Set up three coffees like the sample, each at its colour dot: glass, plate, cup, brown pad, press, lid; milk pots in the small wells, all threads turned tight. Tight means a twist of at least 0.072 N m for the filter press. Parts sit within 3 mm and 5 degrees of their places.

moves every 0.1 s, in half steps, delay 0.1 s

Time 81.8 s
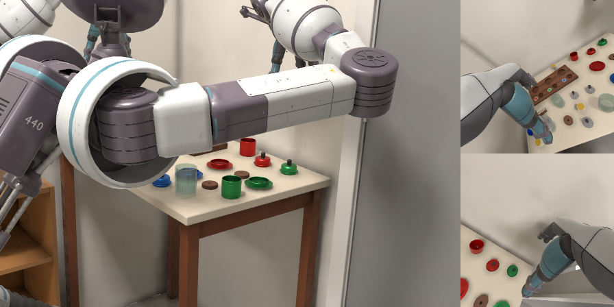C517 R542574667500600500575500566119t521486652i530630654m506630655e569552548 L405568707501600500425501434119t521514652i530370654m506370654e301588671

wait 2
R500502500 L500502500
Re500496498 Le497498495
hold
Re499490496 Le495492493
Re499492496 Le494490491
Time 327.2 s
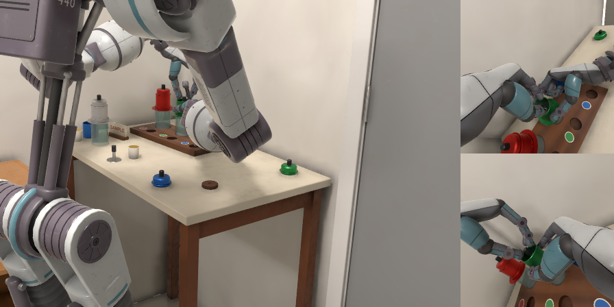C517 R463615748439524575577500563030t522522653i523589655m509556579e507590582 L462603750500600499406499466015t521460654i534425655m509424654e374573657

L500496500502396500500t500499500
L502502498502394500500
L502502498504392501500
L502502498504390503500
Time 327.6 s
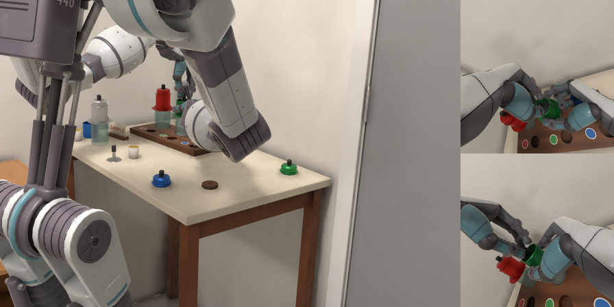C517 R462615748439524575577500563030t522522653i523589655m509556579e507590582 L462602749501600498452499412014t521459654i534425655m509425654e374583649

L502500500502388502500
L502502500502386502500
L502504500501386504500
L504506501501386506500
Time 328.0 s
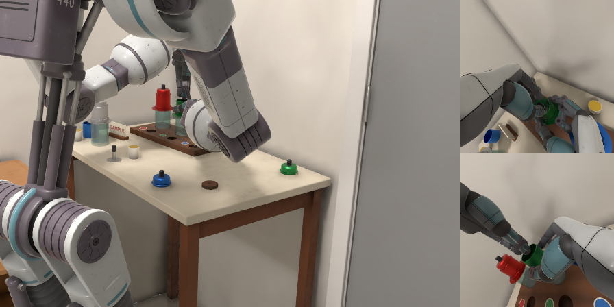C517 R462615748439524575577500563030t522522653i523589655m509556579e507590582 L462603749502600499527498404014t521459654i534425655m509425654e391588644

L504504501501410506500
L504502499501452506500
hold
hold
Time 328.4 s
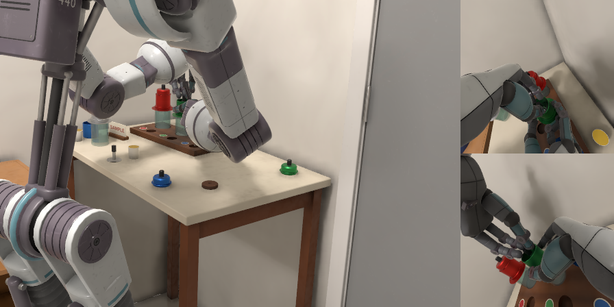C517 R463615748438524575577500563030t522522653i523589655m509556579e506590582 L462603749501600500570499429014t521459654i534425655m509425654e410584645

hold
L500502502500500500500
L500504500t500495499i500505499m500503500
L500508500t500494499i500506499m500505500
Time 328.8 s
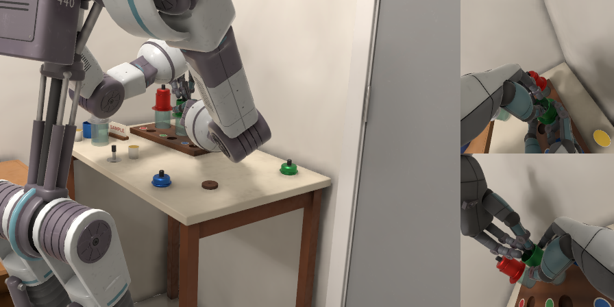C517 R462615748439524575577500563030t522522653i523589655m509556579e507590582 L462603749500600500570500429013t521458653i534425655m509425654e410584645

L500510500t500494500i500506500
L500508500t500501500i500504500m500505500
L500508500i500505500m500501500
Lt500496498i499501499m500501499
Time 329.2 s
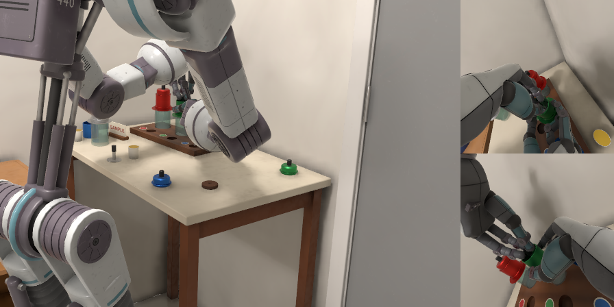C517 R462615748439524575577500563030t522522653i523589655m509556579e506590582 L462604749500600500570500429005t521456653i534431655m509430655e410584644

Lt501489497i499502498m500502498
L502502498t502484496i498504498m499505498
L500502500500524500500t501490498i499504499m499504499e467512500
L498502500500570500500t501492498
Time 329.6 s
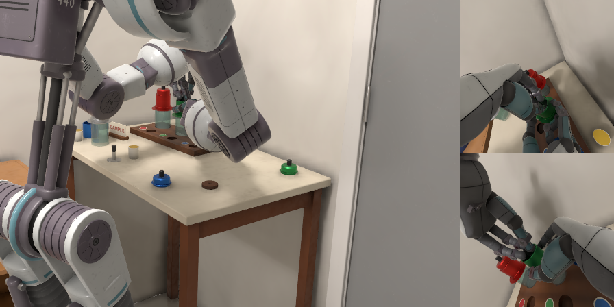C517 R462615748439524575577500563030t522522653i523589655m509556579e507590582 L463605748500600500570500428002t521453653i534430654m509429654e410585644

L494502501498608500500m500505498
L494502501498622498500t501490497i499506498e366518498
L494502501498622498500t501489496
L496502501498620498500t501488496m500505498
